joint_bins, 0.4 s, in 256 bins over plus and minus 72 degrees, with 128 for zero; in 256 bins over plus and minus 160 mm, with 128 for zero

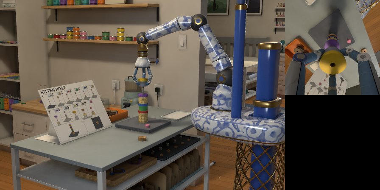R joints 8 25 31 91 -14 68 -91, 515 126 260, -1 -1 -100, -46 89 0, 43, tips 0 -30 146, 26 15 146, -25 14 146. Torso joints 510. Base. Camera -749 2000 620, 55 -81 -19, -83 -56 0

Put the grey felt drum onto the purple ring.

128 129 128 129 128 126 128 50 128 128 128 128 128 128 128 128 128 128 128 128 128
